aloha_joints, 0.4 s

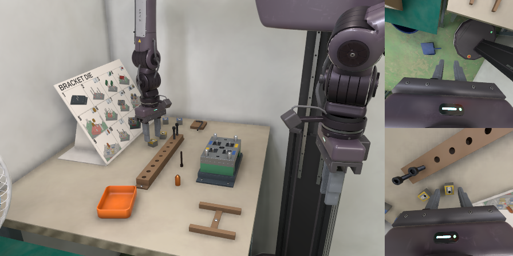R joints 16 90 -102 92 -4 -2 -1, 91 -532 40, 0 1 -100, 100 1 0, 44. L joints 87 38 -124 124 -60 -22 112, 299 138 186, 1 0 -100, -86 -50 0, 24. Torso joints 908. Camera 842 251 531, -72 -57 -39, -62 79 -1
[1.515, 0.656, -2.161, 2.163, -1.049, -0.378, 1.948, 0.22, 0.281, 1.575, -1.786, 1.613, -0.067, -0.035, -0.010, 0.40, 0.908]

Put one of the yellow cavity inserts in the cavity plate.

[1.515, 0.657, -2.162, 2.163, -1.049, -0.379, 1.947, 0.22, 0.273, 1.526, -1.788, 1.561, -0.060, -0.027, -0.007, 0.04, 0.908]
